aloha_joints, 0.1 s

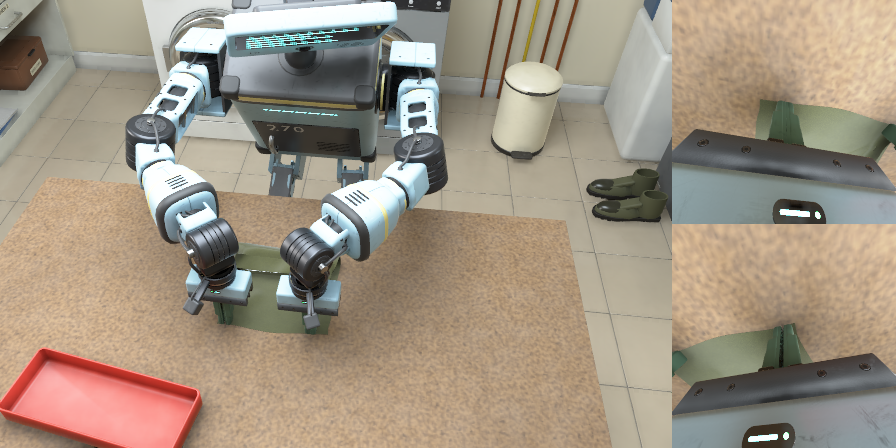R joints 133 7 -101 52 102 -87 -134, 658 -74 13, 1 -1 -100, -3 -100 1, 2. L joints 134 9 -104 53 104 -86 -139, 660 94 13, -1 0 -100, -1 -100 0, 0. Torso joints 277. Base. Camera 1358 225 995, -70 -8 -70, -12 99 1
[2.335, 0.162, -1.810, 0.922, 1.823, -1.503, -2.424, 0.00, 2.314, 0.122, -1.761, 0.904, 1.774, -1.519, -2.343, 0.02, 0.277, 0.000, 0.000, 0.000]

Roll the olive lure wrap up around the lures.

[2.323, 0.150, -1.810, 0.905, 1.823, -1.498, -2.430, 0.04, 2.305, 0.111, -1.762, 0.892, 1.772, -1.511, -2.346, 0.03, 0.277, 0.000, 0.000, 0.000]
